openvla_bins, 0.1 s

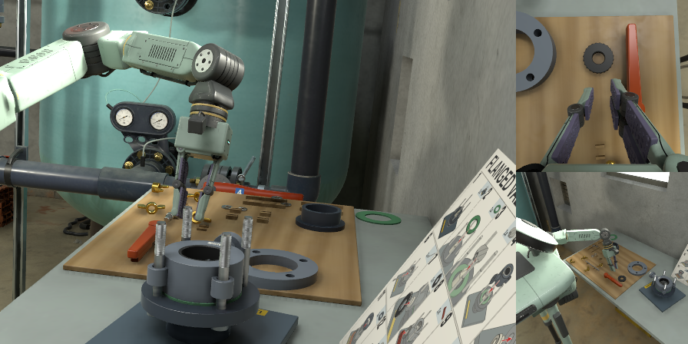R -112 60 1156, -18 97 -17, -98 -16 13, 24. Base. Camera 376, 8 -98 -20

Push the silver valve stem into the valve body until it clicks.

119 125 146 146 127 123 50 128 128 128
